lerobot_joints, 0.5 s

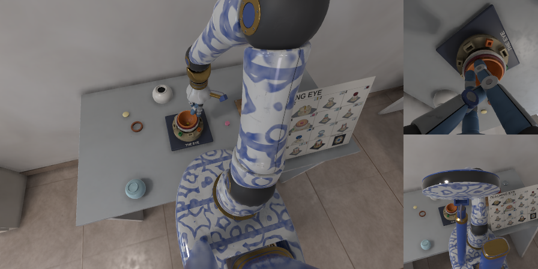R joints 12 18 19 127 -8 38 -100, 403 37 137, -3 1 -100, -40 92 2, 27, tips 0 34 130, 8 10 155, -16 8 156. Torso joints 579. Base. Head -15 64. Camera 0 135 762, 42 -11 -90, -26 -97 0
{"j1.pos": 11.7, "j2.pos": 18.1, "j3.pos": 19.3, "j4.pos": 127.1, "j5.pos": -8.2, "j6.pos": 37.7, "j7.pos": -100.4, "grip.pos": 19, "thumb_x.pos": 0.0, "thumb_y.pos": 34.2, "thumb_z.pos": 129.6, "index_x.pos": 8.2, "index_y.pos": 10.0, "index_z.pos": 154.6, "middle_x.pos": -15.7, "middle_y.pos": 8.0, "middle_z.pos": 155.8, "t1.pos": 578.9, "forward.pos": 0.0, "left.pos": 0.0, "turn_left.pos": 0.0, "pan.pos": -15.0, "tilt.pos": 63.9}

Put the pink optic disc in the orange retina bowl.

{"j1.pos": 27.9, "j2.pos": 30.8, "j3.pos": 16.0, "j4.pos": 123.0, "j5.pos": -12.3, "j6.pos": 33.7, "j7.pos": -133.0, "grip.pos": 18, "thumb_x.pos": 0.0, "thumb_y.pos": 33.1, "thumb_z.pos": 130.6, "index_x.pos": 12.6, "index_y.pos": 12.6, "index_z.pos": 155.4, "middle_x.pos": -15.6, "middle_y.pos": 7.8, "middle_z.pos": 155.8, "t1.pos": 579.0, "forward.pos": 0.0, "left.pos": 0.0, "turn_left.pos": 0.0, "pan.pos": -14.9, "tilt.pos": 63.9}
